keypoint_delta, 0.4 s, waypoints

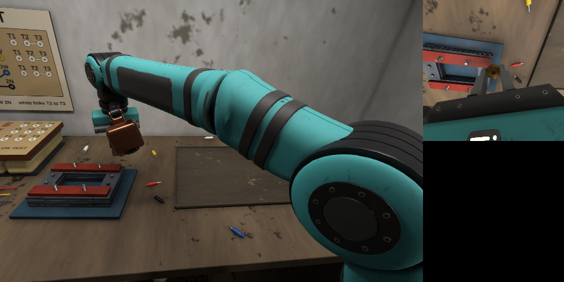R -238 351 545, 1 100 0, 91 -1 41, 27. Camera 465, 3 48 87, 100 -7 0

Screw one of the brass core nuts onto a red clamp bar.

R384504488526500509475500491
